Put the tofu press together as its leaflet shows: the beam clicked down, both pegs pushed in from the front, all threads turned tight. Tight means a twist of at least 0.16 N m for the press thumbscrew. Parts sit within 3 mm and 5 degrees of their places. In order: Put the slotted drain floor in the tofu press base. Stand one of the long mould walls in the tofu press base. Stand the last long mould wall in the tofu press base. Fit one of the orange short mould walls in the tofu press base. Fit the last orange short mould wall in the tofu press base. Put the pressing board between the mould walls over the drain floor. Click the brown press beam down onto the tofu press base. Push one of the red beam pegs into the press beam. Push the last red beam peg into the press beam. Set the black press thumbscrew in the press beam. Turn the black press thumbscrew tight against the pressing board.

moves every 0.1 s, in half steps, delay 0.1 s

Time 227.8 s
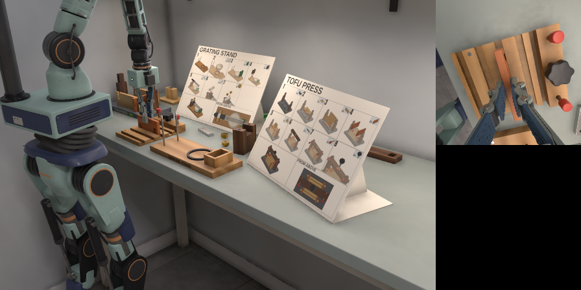C522 R431634667501600500574500567011e421483639

hold
R500498500
R500484500
R501466502
R498444505
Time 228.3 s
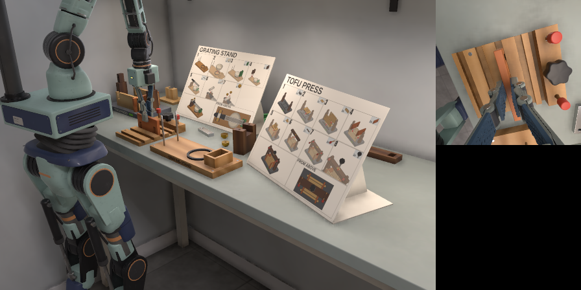C522 R431632667501600500574500567011e420482637

R494430516500504500500
R485428540501514502500
R476438561501524502500
R474450570499530503500
R474466566499534503500
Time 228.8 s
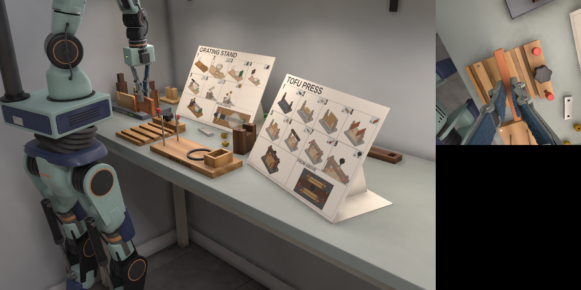C522 R428615676501600500582499557011e408475629

R477478562501536502500
R478480564500538500500
R476484565500538500500
R476486565502536499500
R477488562503536501500
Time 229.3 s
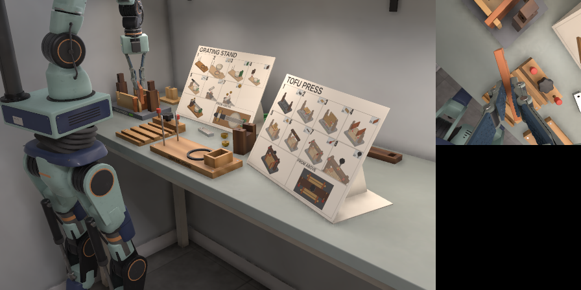C522 R421609694501600499597500526011e406476635

R477488562501536502500
R478490564500536500500
R478490564500536500500
R476492565502536499500
R478494564502536499500
